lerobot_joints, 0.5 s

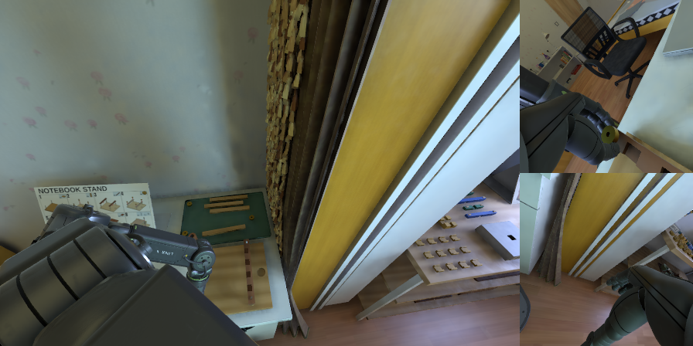R joints -24 38 -34 86 -10 -16 43, 222 -260 733, -9 -3 -100, 95 29 -10, 81, tips 13 -10 103, 18 89 104, 3 90 105, -11 90 102, -24 88 86. L joints -4 63 -55 104 -109 72 46, 132 317 840, 0 0 -100, 96 27 0, 20, tips 10 -22 104, 19 -54 105, 4 -54 104, -9 -36 47, -18 -35 43. Torso joints 923. Base. Head 35 45. Camera 117 47 1596, 58 41 -70, 58 -81 0
{"right_j1.pos": -24.4, "right_j2.pos": 38.4, "right_j3.pos": -33.5, "right_j4.pos": 85.6, "right_j5.pos": -10.3, "right_j6.pos": -16.5, "right_j7.pos": 43.0, "right_grip.pos": 100, "right_thumb_x.pos": 12.5, "right_thumb_y.pos": -10.4, "right_thumb_z.pos": 103.3, "right_index_x.pos": 17.7, "right_index_y.pos": 89.0, "right_index_z.pos": 104.3, "right_middle_x.pos": 3.3, "right_middle_y.pos": 89.6, "right_middle_z.pos": 105.3, "right_ring_x.pos": -10.5, "right_ring_y.pos": 89.9, "right_ring_z.pos": 102.2, "right_little_x.pos": -23.6, "right_little_y.pos": 87.9, "right_little_z.pos": 85.7, "left_j1.pos": -4.3, "left_j2.pos": 63.1, "left_j3.pos": -54.6, "left_j4.pos": 103.5, "left_j5.pos": -109.3, "left_j6.pos": 72.0, "left_j7.pos": 46.0, "left_grip.pos": 24, "left_thumb_x.pos": 10.4, "left_thumb_y.pos": -21.9, "left_thumb_z.pos": 104.1, "left_index_x.pos": 19.4, "left_index_y.pos": -54.4, "left_index_z.pos": 104.6, "left_middle_x.pos": 4.4, "left_middle_y.pos": -53.9, "left_middle_z.pos": 104.2, "left_ring_x.pos": -8.7, "left_ring_y.pos": -36.1, "left_ring_z.pos": 46.7, "left_little_x.pos": -18.2, "left_little_y.pos": -34.6, "left_little_z.pos": 42.7, "t1.pos": 922.9, "forward.pos": 0.0, "left.pos": 0.0, "turn_left.pos": 0.0, "pan.pos": 35.5, "tilt.pos": 44.6}

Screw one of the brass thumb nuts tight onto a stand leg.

{"right_j1.pos": -24.4, "right_j2.pos": 38.4, "right_j3.pos": -33.5, "right_j4.pos": 85.5, "right_j5.pos": -10.3, "right_j6.pos": -16.4, "right_j7.pos": 43.0, "right_grip.pos": 100, "right_thumb_x.pos": 12.5, "right_thumb_y.pos": -10.3, "right_thumb_z.pos": 103.3, "right_index_x.pos": 17.8, "right_index_y.pos": 89.0, "right_index_z.pos": 104.3, "right_middle_x.pos": 3.3, "right_middle_y.pos": 89.6, "right_middle_z.pos": 105.3, "right_ring_x.pos": -10.6, "right_ring_y.pos": 89.9, "right_ring_z.pos": 102.2, "right_little_x.pos": -23.6, "right_little_y.pos": 87.8, "right_little_z.pos": 85.8, "left_j1.pos": -23.3, "left_j2.pos": 71.1, "left_j3.pos": -42.7, "left_j4.pos": 100.5, "left_j5.pos": -75.2, "left_j6.pos": 36.5, "left_j7.pos": 61.0, "left_grip.pos": 40, "left_thumb_x.pos": 11.8, "left_thumb_y.pos": -16.4, "left_thumb_z.pos": 104.2, "left_index_x.pos": 19.3, "left_index_y.pos": -59.9, "left_index_z.pos": 104.6, "left_middle_x.pos": 4.4, "left_middle_y.pos": -60.4, "left_middle_z.pos": 104.7, "left_ring_x.pos": -8.7, "left_ring_y.pos": -34.4, "left_ring_z.pos": 49.8, "left_little_x.pos": -17.7, "left_little_y.pos": -33.1, "left_little_z.pos": 45.8, "t1.pos": 923.0, "forward.pos": 0.1, "left.pos": -0.1, "turn_left.pos": 0.0, "pan.pos": 35.3, "tilt.pos": 44.6}
